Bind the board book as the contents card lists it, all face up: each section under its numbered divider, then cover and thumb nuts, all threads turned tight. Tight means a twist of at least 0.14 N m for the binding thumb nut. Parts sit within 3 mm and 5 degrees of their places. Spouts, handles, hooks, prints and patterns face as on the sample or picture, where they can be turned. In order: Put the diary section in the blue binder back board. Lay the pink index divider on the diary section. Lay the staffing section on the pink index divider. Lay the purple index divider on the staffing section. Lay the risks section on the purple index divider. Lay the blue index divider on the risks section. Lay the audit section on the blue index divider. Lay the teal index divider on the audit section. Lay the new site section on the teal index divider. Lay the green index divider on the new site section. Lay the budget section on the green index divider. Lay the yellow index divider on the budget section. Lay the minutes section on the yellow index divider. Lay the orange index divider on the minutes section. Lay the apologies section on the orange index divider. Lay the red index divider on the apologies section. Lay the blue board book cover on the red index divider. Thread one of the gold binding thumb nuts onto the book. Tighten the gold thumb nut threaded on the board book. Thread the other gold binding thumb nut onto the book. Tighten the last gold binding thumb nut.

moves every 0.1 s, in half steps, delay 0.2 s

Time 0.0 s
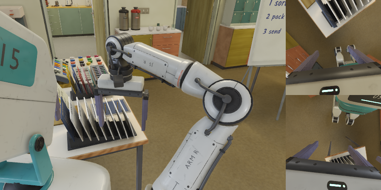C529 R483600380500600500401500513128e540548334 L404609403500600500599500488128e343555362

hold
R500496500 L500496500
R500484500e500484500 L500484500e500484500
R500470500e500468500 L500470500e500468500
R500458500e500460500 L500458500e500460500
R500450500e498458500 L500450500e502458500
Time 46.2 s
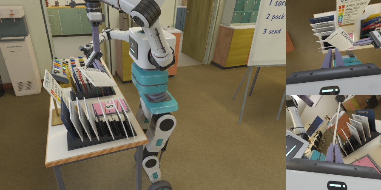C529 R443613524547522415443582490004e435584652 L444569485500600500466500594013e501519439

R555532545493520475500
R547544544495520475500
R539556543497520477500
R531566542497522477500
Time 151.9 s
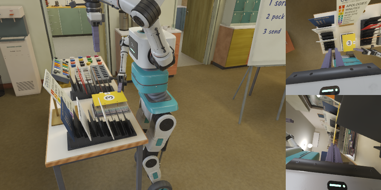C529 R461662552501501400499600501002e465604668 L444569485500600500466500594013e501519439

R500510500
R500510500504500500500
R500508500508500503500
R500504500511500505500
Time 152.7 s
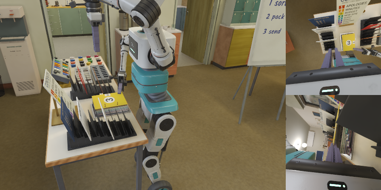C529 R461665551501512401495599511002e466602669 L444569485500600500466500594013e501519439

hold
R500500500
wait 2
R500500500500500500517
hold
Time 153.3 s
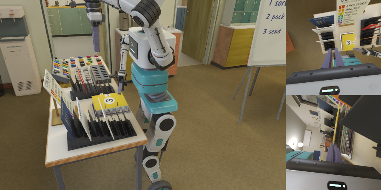C529 R461665551500515401493599515002e466600669 L444569485500600500466500594013e501519439

hold
hold
hold
hold
R499500508
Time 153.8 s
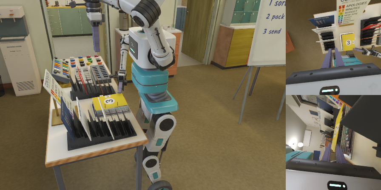C529 R461665551500515401493599515019e466600669 L444569485500600500466500594013e501519439

R497500522
R496500536
R493500543
R493496539
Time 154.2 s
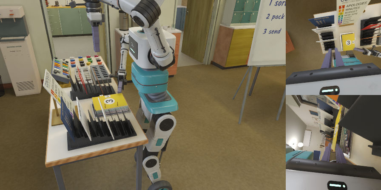C529 R461665555500516401493599515019e466598670 L444569485500600500466500594013e501519439

R497490528500496502500
R499478506503490508500
R501462476504484515500
R504452452506478521500
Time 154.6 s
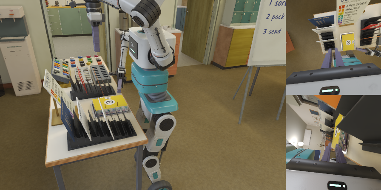C529 R460664562501516401492599516019e467593672 L444569485500600500466500594013e501519439

R501446440507476525500
R498444435509474525500
R490446432509472525500
R482452433507474525500
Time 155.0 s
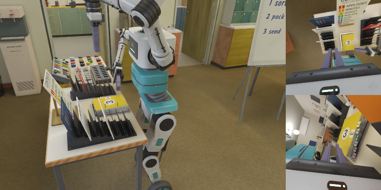C529 R460653551516523404472594518019e465589672 L444569485500600500466500594013e501519439

R474456434507474525500
R468460434509474525500e421518450
R462464435509474525500
R460466435509474525500
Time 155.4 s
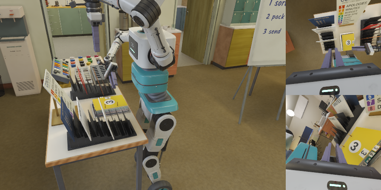C529 R456642536530533410451586515019e455594666 L444569485500600499466500594013e501519439

R458468434509476523500
R456468432509476525500
R456470432507476525500
R454470432507476525500
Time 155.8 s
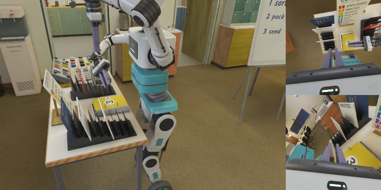C529 R446634521540546420433574509019e436595651 L444569485500600499466500594013e501518439

R452470432509476525500
R450470433509476525500
R450474433507474525500
R448478431507474527500e471456390
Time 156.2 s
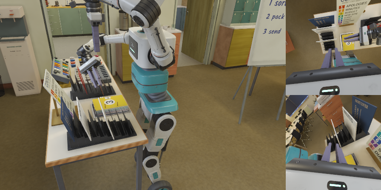C529 R436628506544559432419559498019e421591629 L444569485500600499466501594013e501518439

R448484431509476527500
R448492433509476527500
R447498435509476527500
R451504440507476525500
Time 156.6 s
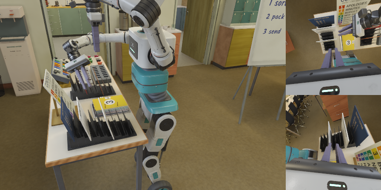C529 R425623491544572446411543484019e414582603 L444569485500600499466500594013e501518439

R458512447508480521500
R469520460506484519500
R481528474502490514500
R493542487501496508500
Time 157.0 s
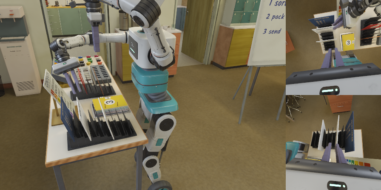C529 R415625478540582458409529470019e417576578 L444569485500600499466500594013e501519439

R504554498
R508550503
R507536505
R504520502500500500500
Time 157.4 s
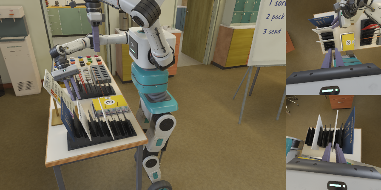C529 R414634476537584460409524467019e419578571 L444569485500600500466500594013e501519439

R502508500
hold
hold
hold
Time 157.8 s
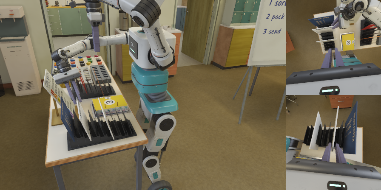C529 R415638476537584460409524467019e419581573 L444569485500600500466500594013e501519439

R500498500500500500482
hold
R500500500
hold
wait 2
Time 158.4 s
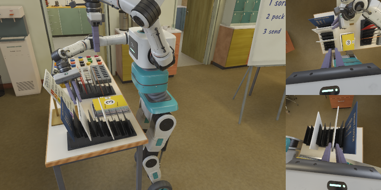C529 R415638476537584460409524467019e419581573 L444569485500600500466500594013e501519439

hold
hold
R496494500
R494480497
R490460497
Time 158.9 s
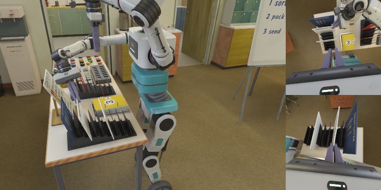C529 R415638476537584461409525467004e419581573 L444569485500600500466500594013e501519439

R488444497498502498500
R484434500495504491500
R483434506490508483500
R482438514487514476500
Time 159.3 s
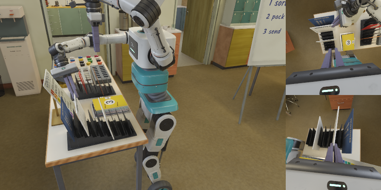C529 R413628476538583459409526467004e419577571 L444569485500600500466500594013e501519439

R483442520485518474500
R491450527483518474500
R498460536485520472500
R505470545487522472500
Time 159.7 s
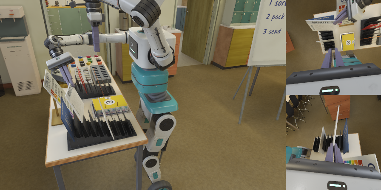C529 R410616479545573449411537473004e417576578 L444569485500600500466500594013e501519439

R512480552489522474500
R519490557489522474500
R527496560491524475500
R537504563491524475500
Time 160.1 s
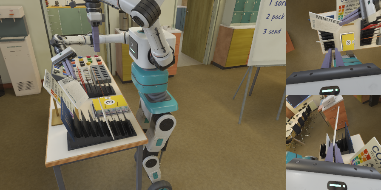C529 R410609488548557433416552483004e414583598 L444569485500600500466500594013e501519439

R545512564491522477500e533532613
R549518562491520477500e542528606
R551520561491520477500
R553522559491520477500
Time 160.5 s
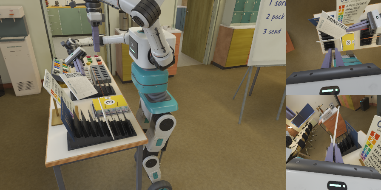C529 R419610504542541419426567496004e419591624 L444569485500600500466500594013e501519439

R553526559491518477500
R551528559491518477500
R549530558492518479500
R549532558492518479500
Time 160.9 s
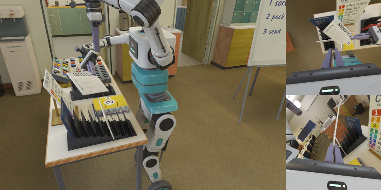C529 R430616517534527410439580501004e432597646 L444569485500600500466500594013e501518439

R548534556492520479500
R546540556492520479500
R544546554491520477500
R540550551491520477500
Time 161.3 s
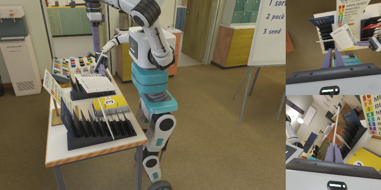C529 R441623530522517404454588505004e450597662 L444569485500600500466500594013e501518439

R538556549491522477500
R537562545491522477500
R535568541493522477500
R534570536493522477500
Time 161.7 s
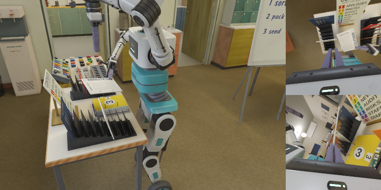C529 R450635541507507400472596505004e464593671 L444569485500600500466500594013e501518439

R535572530493522477500e524534499
R533568524492520479500
R528562519494516483500
R521548513497510490500
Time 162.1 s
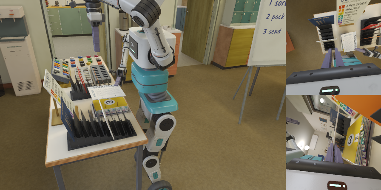C529 R456648548492501400488599502004e471598672 L444569485500600500466500594013e501519439

R511532505499504494500
R506518501
R502506500
hold
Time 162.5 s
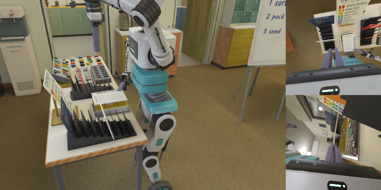C529 R461660551483499401498600500004e476606670 L444569485500600500466500594013e501519439

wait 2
R498502500
R498504500498502498500
R500506500
R500506500
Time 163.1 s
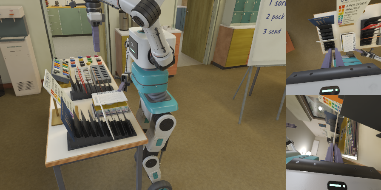C529 R461660551483499401498600500004e476606670 L444569485500600500466500594013e501519439

R500506500
R500506500
R500508500
R500510500
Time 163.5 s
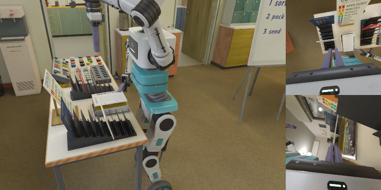C529 R461661551483499402499600499004e477607669 L444569485500600500466500594013e501519439

R500508500504500502500
R500506500509500505500
R500506500513500506500
R500506498514500504500
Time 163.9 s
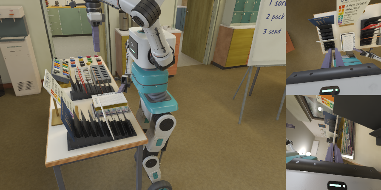C529 R461664551483501402497600501004e477608669 L444569485500600500466500594013e501519439

R500504498510500503500
R500504500508500503500
hold
hold
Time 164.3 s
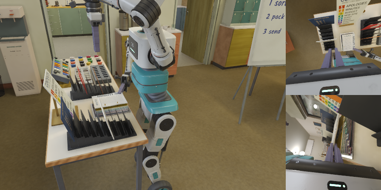C529 R461665551482508402495599510004e477605670 L444569485500600500466500594013e501519439

R500500502
hold
R500500502
hold
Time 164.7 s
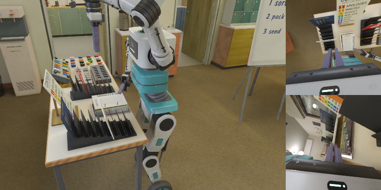C529 R461665551482510402494599511004e476605671 L444569485500600500466500594013e501519439

hold
R500500502500500500514
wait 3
R500500500
hold
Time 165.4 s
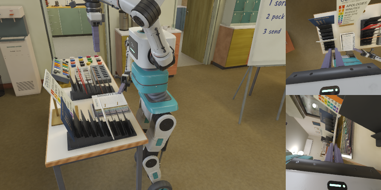C529 R461665552483510402494599512015e476604671 L444569485500600500466500594013e501519439

R499500506
R496500520
R494500534
R493498541
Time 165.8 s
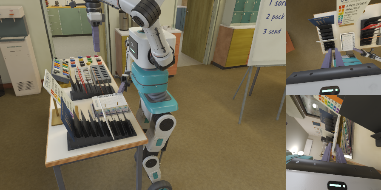C529 R461665552483510402494599511018e476604671 L444569485500600500466500594013e501519439

R494492532500496502500
R498486514503492506500
R499478492507486513500
R500468470510478517500
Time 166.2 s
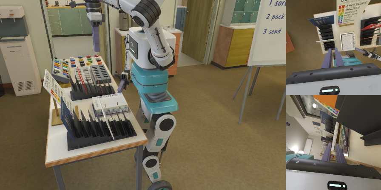C529 R460664559483510402494599512018e474598672 L444569485500600500466500594013e501519439

R501460458512472520500
R499458458512470520500
R494460463512470520500
R487462470512472522500
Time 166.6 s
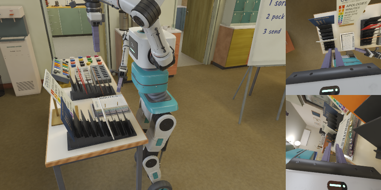C529 R460659556495515401481597516018e470592673 L444569485500600500466500594013e501519439

R482464480512472522500
R477466489512472522500
R470466498513472522500
R465468510514472520500
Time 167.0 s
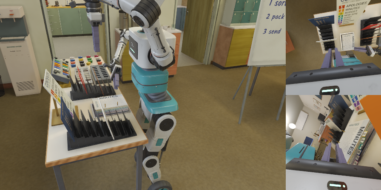C529 R457649548516527405459590518018e465590672 L444569485500600500466500594013e501519439

R461470523514472520500
R460468533513472522500
R457466539513472522500
R454466545513472522500
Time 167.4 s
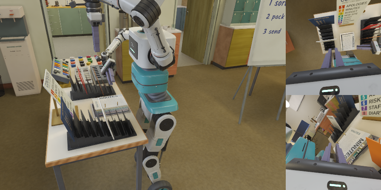C529 R449641550531540414442580516018e462588670 L444569485500600500466500594013e501519439

R452468551512472522500
R447472556512472522500
R445474558513472522500
R440476559513472522500
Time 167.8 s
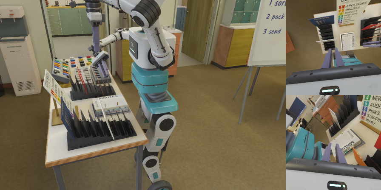C529 R439634560540555426426567509018e458588669 L444569485500600500466500594013e501519439

R438480559513472522500e461506475
R438488561513472522500
R442494564513472522500
R446500566513472522500
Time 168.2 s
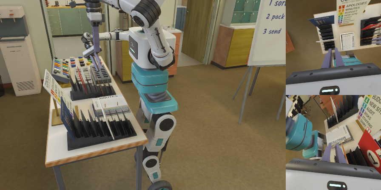C529 R426628573543569441415552499018e451590665 L444569485500600500466500594013e501518439

R451508571513472524500
R457516573513470524500
R463520570513472522500
R468524567514476520500
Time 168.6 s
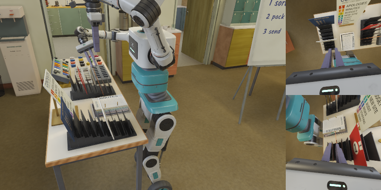C529 R414627586542579456409540486018e445590660 L444569485500600500466500594013e501518439

R477530558512480516500
R489536541509484511500
R499544526505490507500
R507554513
